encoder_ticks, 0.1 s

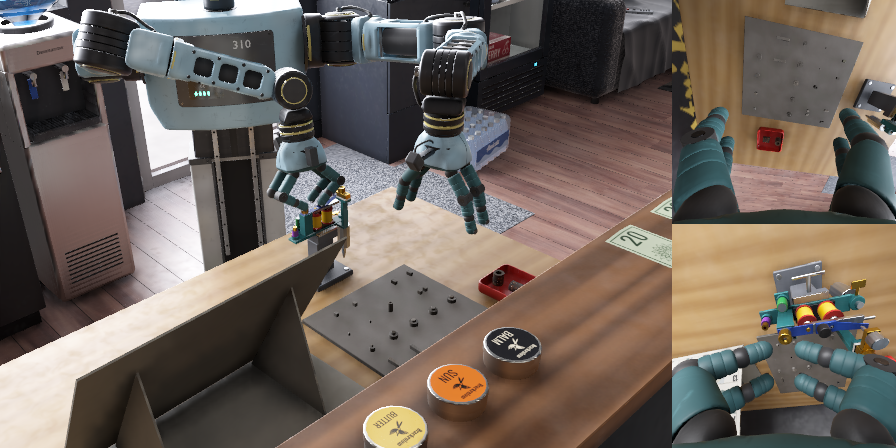R joints 112 -6 -108 94 -81 66 165, 382 128 983, 19 8 -98, -39 92 0, 18, tips 19 -17 109, 19 17 109, -19 18 109, -19 -18 109. L joints 100 48 -91 73 -86 98 -111, 560 319 1059, 0 0 -100, -72 -69 0, 112, tips 18 66 131, 19 -66 131, -19 -66 131, -19 66 131. Torso joints 713. Base. Camera 1593 21 1639, -86 11 -49, 14 99 -3
3322,1982,824,3121,1127,2801,3921,18,19,-17,109,19,17,109,-19,18,109,-19,-18,109,3187,2592,1013,2879,1074,3162,785,112,18,66,131,19,-66,131,-19,-66,131,-19,66,131,713,0,0,2048

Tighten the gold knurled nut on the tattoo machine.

3362,2079,863,3205,1155,2828,3843,18,19,-17,109,19,17,109,-19,18,109,-19,-18,109,3187,2592,1013,2880,1074,3162,787,112,18,66,131,19,-66,131,-19,-66,131,-19,66,131,713,0,0,2048
